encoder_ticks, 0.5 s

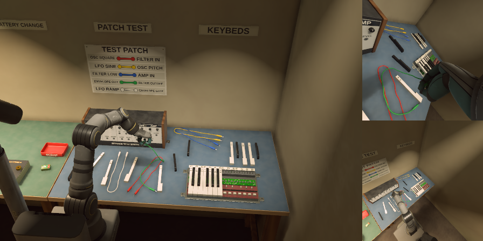R joints 12 21 2 96 -42 62 95, 486 -177 180, -3 0 -100, 8 -100 -1, 0, tips 10 43 89, 19 25 80, 5 39 52. Torso joints 571. Base. Camera -768 -441 1244, 81 6 -58, 7 -100 0
2183,2281,2072,3136,1569,2757,3127,0,10,43,89,19,25,80,5,39,52,571,0,0,2048

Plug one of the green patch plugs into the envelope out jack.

2141,2567,2069,2973,1525,2711,3298,0,21,64,67,21,19,74,6,37,54,571,0,0,2048
